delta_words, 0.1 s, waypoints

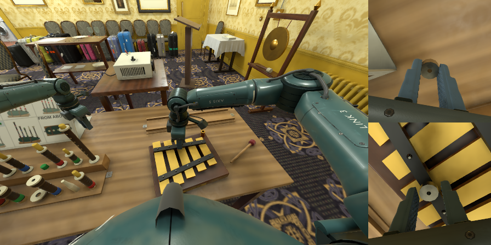R -17 416 317, 0 100 1, -6 1 -100, 31. L -474 425 426, 1 100 1, 92 -1 -39, 22. Base. Camera 503, 0 69 73, 100 0 0

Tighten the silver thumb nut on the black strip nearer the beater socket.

R right 0 ccw 54 L down 1 ccw 1 close 22 B500500500
